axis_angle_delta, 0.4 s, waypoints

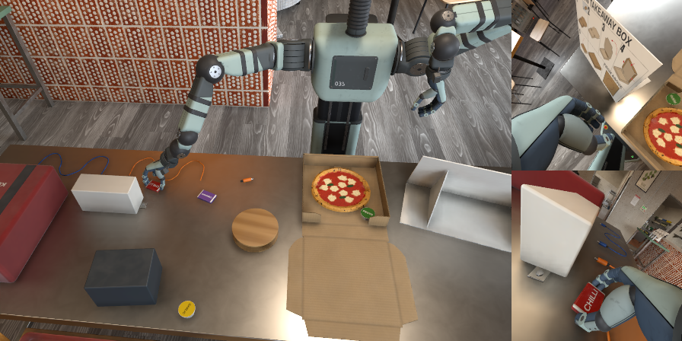R 383 -687 14, 29 -13 -95, -32 -95 3, 51, tips 13 9 105, 20 72 106, 6 72 105, -8 34 51. L 282 191 312, 2 -57 -82, 1 -82 57, 20, tips 13 -23 104, 18 -56 105, 3 -56 105, -11 -56 102. Base. Camera 1273 -179 1016, -70 -10 -71, -11 99 -4

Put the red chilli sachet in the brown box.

right position: 0.0 0.2 0.4; rotation: 0.99 -0.14 -0.06 0.1; gripper: 3.4; thumb: 0.0 1.1 -0.1; index: 0.0 -0.7 -0.1; middle: 0.0 -0.7 -0.1; ring: 0.0 0.0 -0.2
left position: 0.0 0.0 0.0; rotation: -0.68 -0.74 0.04 0.2; gripper: 2.1; thumb: 0.0 0.1 -0.1; index: 0.0 0.0 0.0; middle: 0.0 0.0 0.0; ring: 0.0 -0.1 0.0
base: 0.0 0.0 0.0
